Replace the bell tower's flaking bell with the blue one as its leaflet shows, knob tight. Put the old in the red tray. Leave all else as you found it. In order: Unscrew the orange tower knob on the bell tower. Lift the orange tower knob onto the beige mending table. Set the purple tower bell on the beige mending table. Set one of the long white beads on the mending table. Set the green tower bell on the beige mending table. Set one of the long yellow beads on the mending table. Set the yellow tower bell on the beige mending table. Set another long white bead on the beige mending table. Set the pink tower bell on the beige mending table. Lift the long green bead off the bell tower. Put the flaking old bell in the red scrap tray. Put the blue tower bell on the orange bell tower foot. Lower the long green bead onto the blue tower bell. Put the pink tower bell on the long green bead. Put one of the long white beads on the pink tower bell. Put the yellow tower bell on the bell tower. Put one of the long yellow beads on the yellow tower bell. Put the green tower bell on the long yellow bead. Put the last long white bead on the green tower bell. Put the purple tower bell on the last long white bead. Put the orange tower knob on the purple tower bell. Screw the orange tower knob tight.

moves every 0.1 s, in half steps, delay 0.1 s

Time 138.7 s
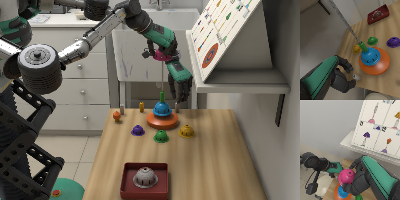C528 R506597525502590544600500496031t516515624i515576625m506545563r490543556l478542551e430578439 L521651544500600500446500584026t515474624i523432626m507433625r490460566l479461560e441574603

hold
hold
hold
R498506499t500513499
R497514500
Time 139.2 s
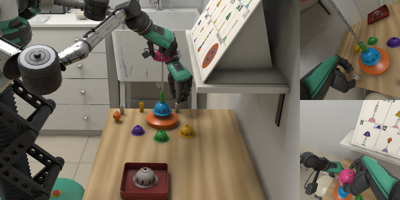C528 R506597525502590544600500496031t516515624i515576625m506545563r490543556l478542551e430578440 L521651544500600500446500584026t515474624i523432626m507433625r490460566l479461560e441574603

R497518500
R498516499
R500508500
R500506500
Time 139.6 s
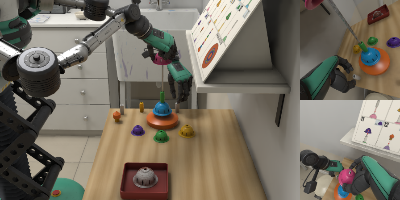C528 R506600525502590544600499496031t516515624i515576625m506545563r490543556l478542551e429579439 L521650544500600500446500584026t515474624i523432626m507433625r490460566l479461560e441574603

hold
hold
R500502500
R500496500
R500490500
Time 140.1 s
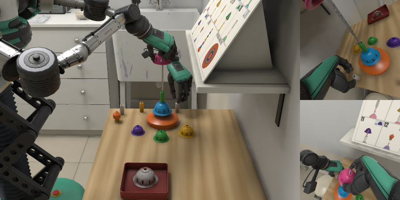C528 R506600525502590544600500496031t516515625i515576625m506545563r490543556l478542551e429579439 L521651544500600500446500584026t515474624i523432626m507433625r490460566l479461560e441574603

R500486500
L499498502
hold
hold
